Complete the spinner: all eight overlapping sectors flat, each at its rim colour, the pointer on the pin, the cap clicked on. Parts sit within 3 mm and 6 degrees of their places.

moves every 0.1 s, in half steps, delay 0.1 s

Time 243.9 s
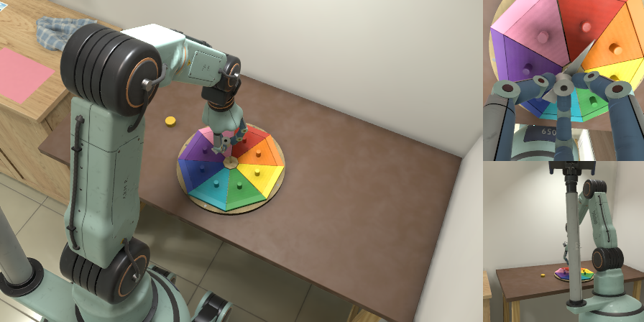C558 R490734410502600499561498421019t500482647i516510647m488508647e456613357

R506522492
R500518500
R500510500500500500500t500506498i493493496m504497498
hold
hold
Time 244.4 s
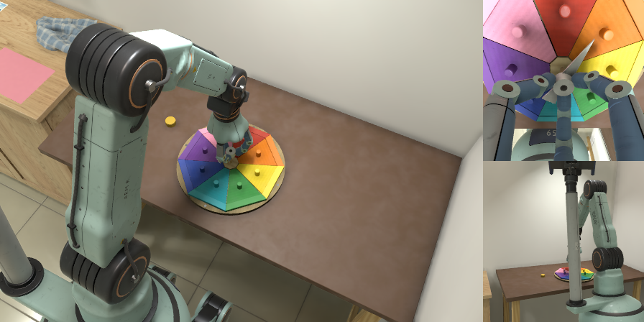C558 R491738408502600498557497418019t500481647i516510647m488508647e457614358

Rt500507497m504497498
hold
hold
R497504499500502500500
R497508499
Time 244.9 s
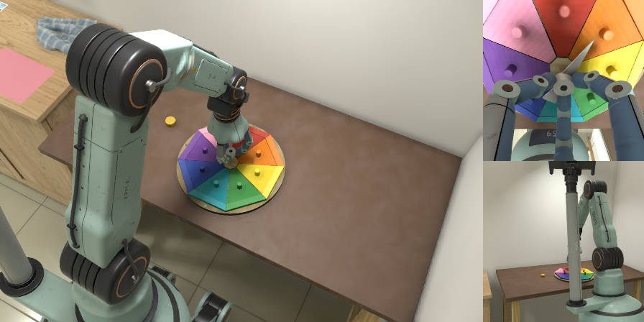C558 R491738408502600498557497418019t500481647i517510647m488508647e457614358

R499508498500502500500
R500508500
R500510500
R500514500
R500518500
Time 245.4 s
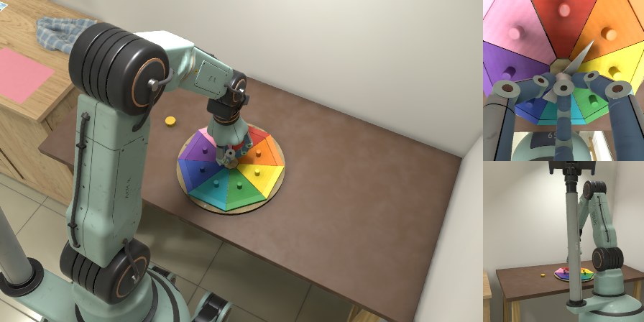C558 R491741407502600498555497417019t500481647i516510647m488508647e458614360

R500522500
R500520500
R500518500
R500512500
R500508500
